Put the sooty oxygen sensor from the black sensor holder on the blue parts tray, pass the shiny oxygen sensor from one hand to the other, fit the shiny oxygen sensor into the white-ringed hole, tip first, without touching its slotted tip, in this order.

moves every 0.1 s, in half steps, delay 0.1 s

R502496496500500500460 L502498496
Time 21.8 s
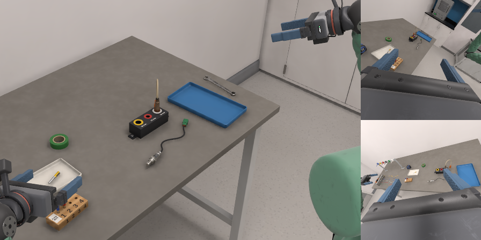C536 R573655563412539528537518591110e673747544 L445698464532527591595485471110e436758314

R497504503500500500460
R488518512501498498460
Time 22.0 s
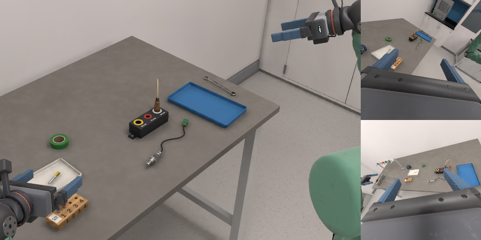C536 R573655563412539528537518591099e673747544 L445698464532527591595485471110e436758314

R479534524503496499461
R473546534503496499500
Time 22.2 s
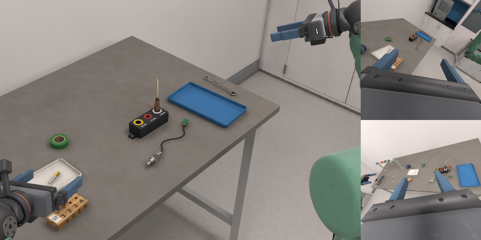C536 R571658565412539527536518592070e673748544 L445698464532527591595485471110e436758314

R465560542503496497500
R460572550504496495500
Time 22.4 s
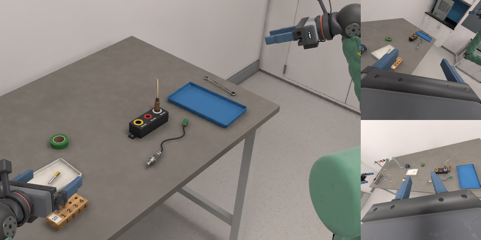C536 R568663570412539526535517592050e672752542 L445698464532527591595485471110e436758314

R455576555504494495500
R455578557503494497500
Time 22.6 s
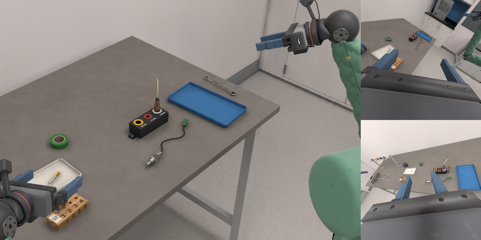C536 R563672576412541525533514593050e671756540 L445698465532527591595485471110e436758314

R455578557503494497500
R457578558504494495500
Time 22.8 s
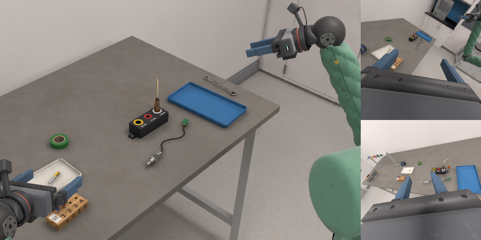C536 R558680582412541523531513594050e671760538 L445698464532527591595485471110e436758314

R457578558504494495500
R457578558503496497500
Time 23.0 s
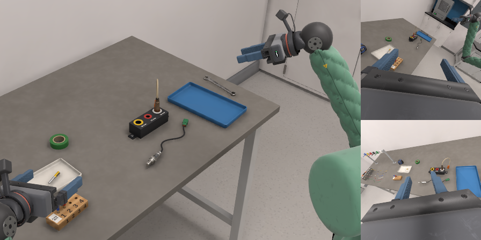C536 R553689589412543521529511595050e670762537 L445698464532527591595485471110e436758314

R455578557503496497500
R455578557504494495500
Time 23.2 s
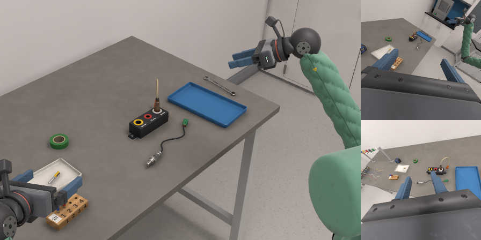C536 R548698595412544520527510596050e669764536 L445698464532527591595485471110e436758313

R457576556506494496500
R456578560505494498500e470512505
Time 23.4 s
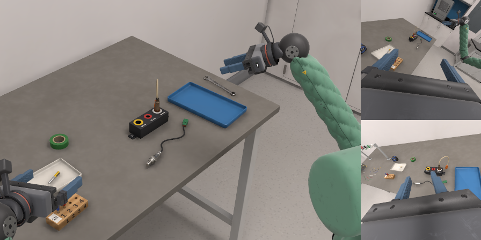C536 R543706601413545519525508596050e667765536 L445698464532527591595485471110e436758313

R454578559503494497500e464512509
R454578559504494495500e460508512
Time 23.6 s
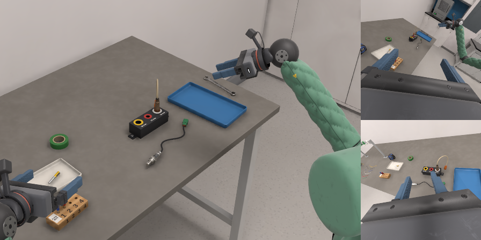C536 R538715608413545517523507597050e665767536 L445698464532527591595485471110e436758313

R455576557504496495500
R457576558504496495500
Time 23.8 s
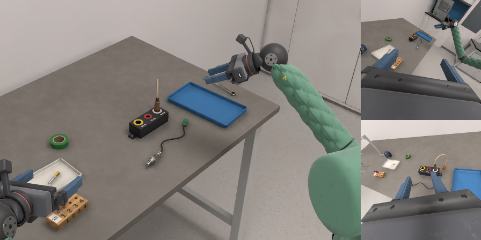C536 R533724614413547516520505598050e662768537 L445698465532527591595485471110e436758314

R457576558503494497500
R457576558503494497500e440510514
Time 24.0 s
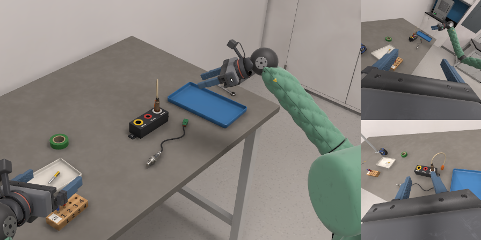C536 R528733621414548515519503598050e658768538 L445698464532527591595485471110e436758313

R454576554503496497500e434512512
R452572547503496497500e434510512
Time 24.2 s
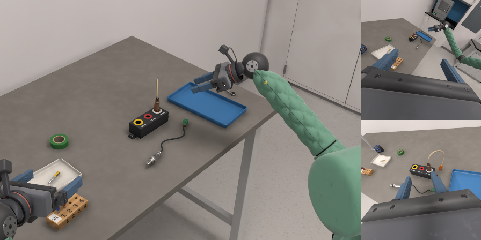C536 R523741627414549513516502599050e653769539 L445698464532527591595485471110e436758313

R450568538503496497500e435510510
R450558527e439512507
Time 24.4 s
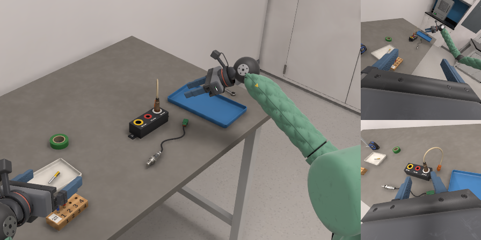C536 R518750632414550512514501599050e647770540 L445698465532527591595485471110e436758313

R456546517503500499500e445512503
R469532507
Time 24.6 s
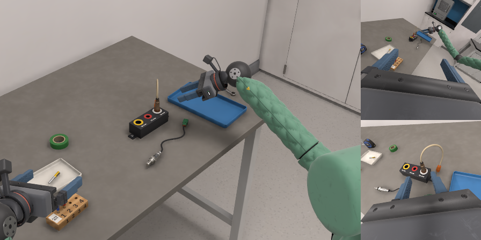C536 R512756634414550511514501599050e642771541 L445698464532527591595485471110e436758313

R482512501
L502496496
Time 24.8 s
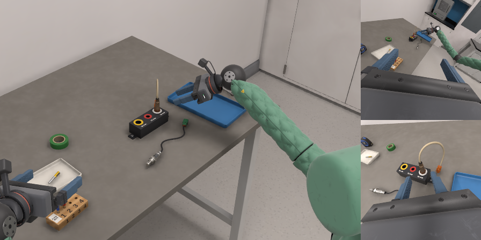C536 R510759635414550512514500599050e638772540 L445698465532527591595485471110e436758313

R501496498
hold
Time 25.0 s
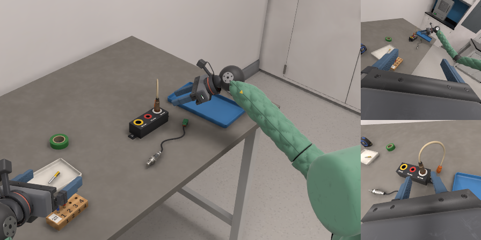C536 R509760635414550512514500599050e637772540 L445698464532527591595485471110e436758313

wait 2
R502494496
R502492494
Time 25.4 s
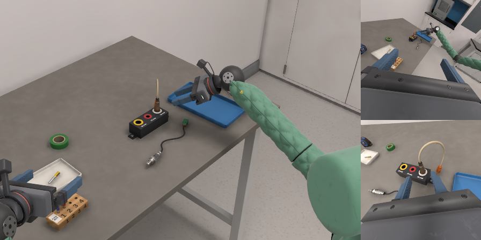C536 R509760635414550512514500599050e637772540 L445698464532527591595485471110e436758313

R502492494
hold
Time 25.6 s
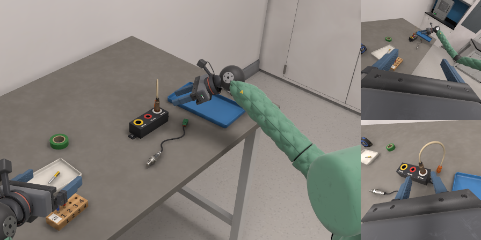C536 R509759635414550512514500599050e638772540 L445698465532527591595485471110e436758313

hold
R489502500500500500492
R475512503
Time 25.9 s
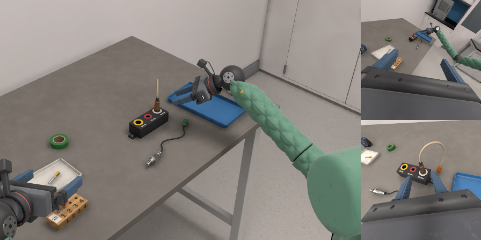C536 R509759635414550512514500599050e638772540 L445698465532527591595485471110e436758313

R456522506
R447526508
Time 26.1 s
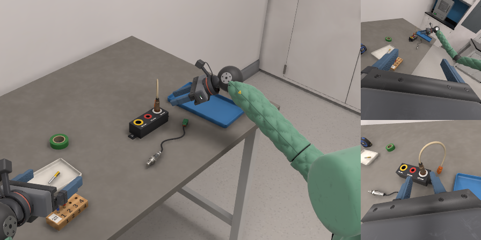C536 R507761636414550512514500599042e635773541 L445698464532527591595485471110e436758313

R447526508
R452524506
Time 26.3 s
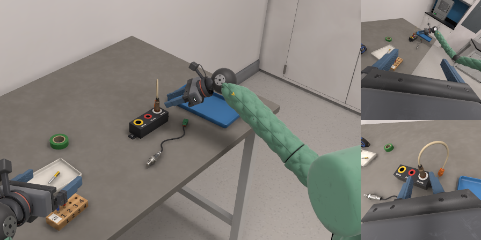C536 R501764637414550512514500599042e631773541 L445698465532527591595485471110e436758314

R462518504e446504499
R474512500e456506497
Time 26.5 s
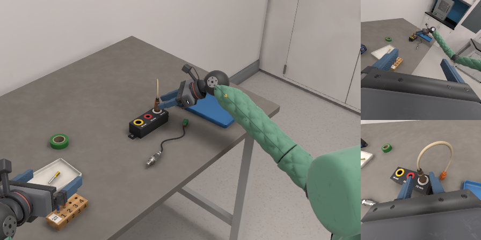C536 R496767638414550512514500599042e626773541 L445698465532527591595485471110e436758314

R486504498
R496498498
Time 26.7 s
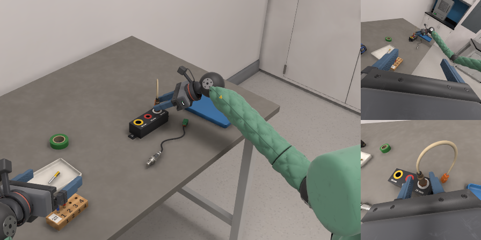C536 R493769638414550512514500599042e622774541 L445698465532527591595485471110e436758313

hold
R502496496500500500471
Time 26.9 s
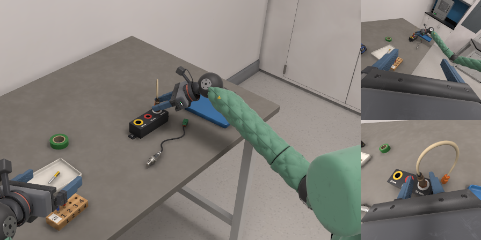C536 R492769638414550512514500599042e622774541 L445698464532527591595485471110e436758313

hold
hold
R501496498
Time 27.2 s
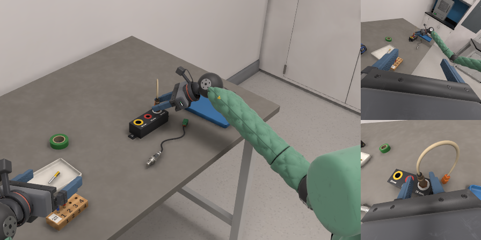C536 R492769638414550512514500599036e622774541 L445698464532527591595485471110e436758313

hold
hold
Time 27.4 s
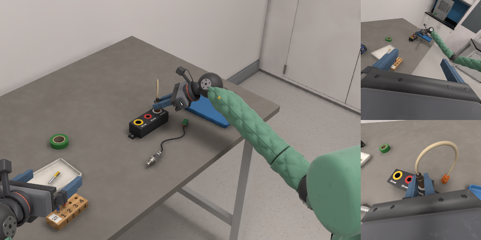C536 R492770638414550512514500599016e622774541 L445698465532527591595485471110e436758313

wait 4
R500496496
hold
hold
R500480496 L506506511497502501460
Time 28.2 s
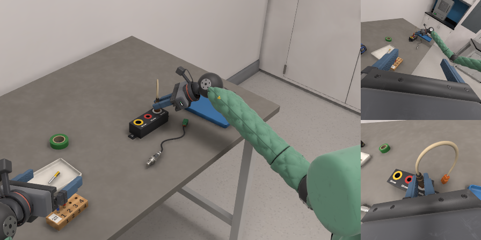C536 R492770638414550512514500599016e622774541 L445698465532527591595485471110e436758313

R500464496 L515516528494502504460
R500450496 L522524546491502507460
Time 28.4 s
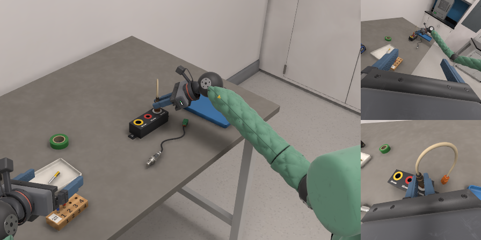C536 R492768638414550512514500599016e622773541 L446700467533529590594485471110e435758314

R502442496 L528530557488504508460
R509428499501502498500 L534538570485506509468
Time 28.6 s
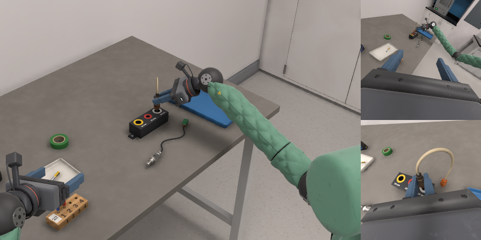C536 R492763638414550512514500599016e622772542 L448703472533533589595486470076e434757319

R521420502498504495500e495466524 L538546581482506512500
R556438510494508482500e516456528 L539550588481506514500
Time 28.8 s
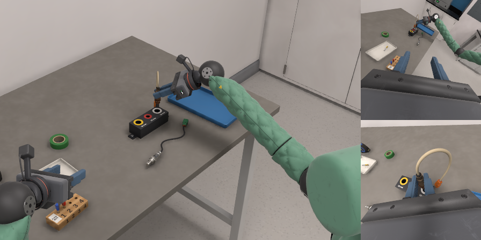C536 R492756638415551513515500599016e622769544 L452707480534539586594488469054e433756326

R591466520491514470500e540448529 L539550588481506514500
R611490524489518463500e553446529 L540548586482506512500
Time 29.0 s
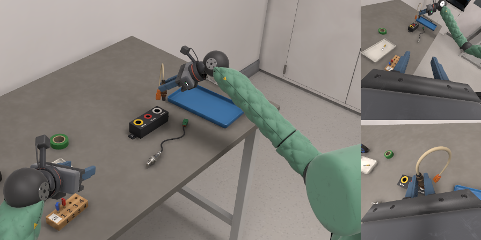C536 R499751640420558514518501598016e625765547 L456713490534546582594490467054e432754336

R618502523488520460500e551444528 L539548583482504512500
R620506524486520460500e547444524 L537548583482504512500
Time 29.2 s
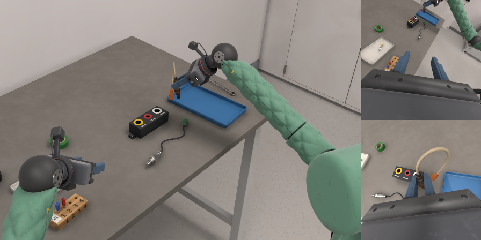C536 R511751643430569517526502597016e632759550 L460719500533553578594492466054e432752346

R620508524486520460500e538444522 L536546584482506512500
R618512523486518460500e533446520 L538548587480506511500
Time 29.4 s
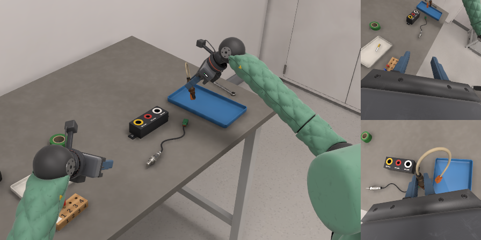C536 R524752646442579518533503594016e639753552 L463724509532560573593493464054e432751355

R607522518487516462500e524458514 L538548585481506514500
R583538513492514473500e515480506 L538546585481506514500
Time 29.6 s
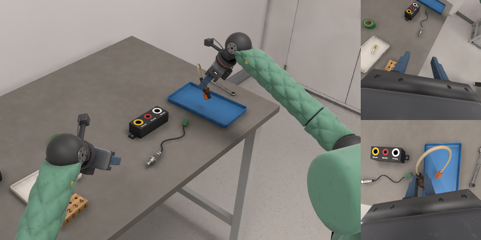C536 R536754649455588518539502592016e645747554 L467730519532566568593494463054e433748366

R553554507494508482500e503502497 L536546584482506512500
R528552501498504490500 L538548585482506512500
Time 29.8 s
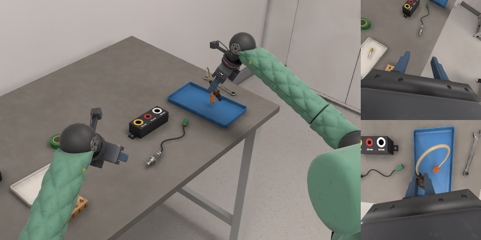C536 R544759650464592517544501590016e649744555 L471735528530572562592496461054e435745376

R509534499 L538548585482504512500
R502516496 L538546585481504514500
